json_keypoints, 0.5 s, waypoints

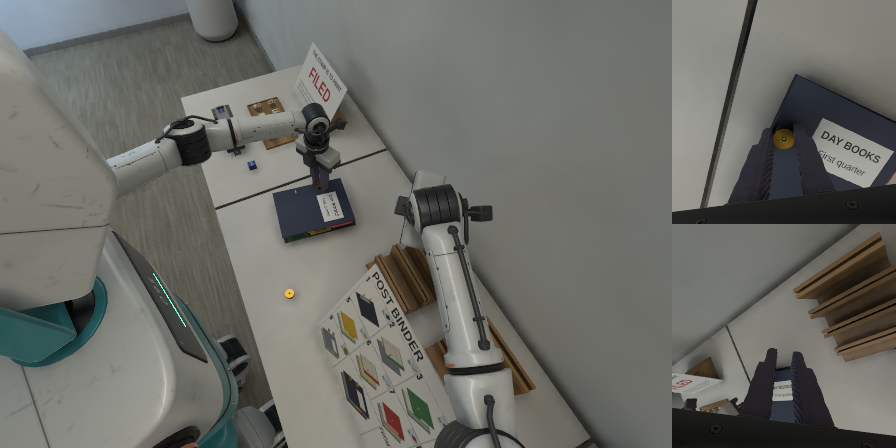R 606 -68 281, 41 35 -84, -69 -48 -54, 18. L 609 265 48, 0 0 -100, 16 -99 0, 24. Base. Camera 233 -268 887, 33 40 -86, 76 -65 -1
{"right": {"points": [556.6, -110.2, 382.1, 619.4, -59.5, 291.3, 593.3, -77.5, 271.0]}, "left": {"points": [609.1, 265.8, 167.7, 612.2, 243.8, 47.8, 605.0, 287.0, 47.7]}, "base": [0.0, 0.0, 0.000]}

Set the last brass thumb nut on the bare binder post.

{"right": {"points": [555.8, -110.1, 382.7, 618.6, -59.4, 291.9, 592.6, -77.4, 271.6]}, "left": {"points": [609.0, 265.8, 171.9, 613.6, 235.9, 52.0, 603.7, 294.9, 51.8]}}
